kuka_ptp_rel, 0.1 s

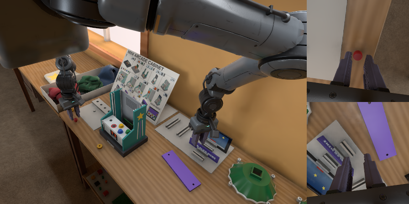R joints 76 48 -123 95 -48 -13 71, 404 -308 141, 0 0 -100, -90 44 0, 25. L joints 47 51 -128 109 -20 -43 -142, 142 268 42, 0 0 -100, -100 0 0, 25. Torso joints 712. Base. Camera -122 -534 728, 58 55 -60, 71 -70 6

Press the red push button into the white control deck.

L: PTP_REL {A1 -0.51, A2 -0.65, A3 -0.04, A4 -1.18, A5 0.58, A6 0.43, A7 -0.18}
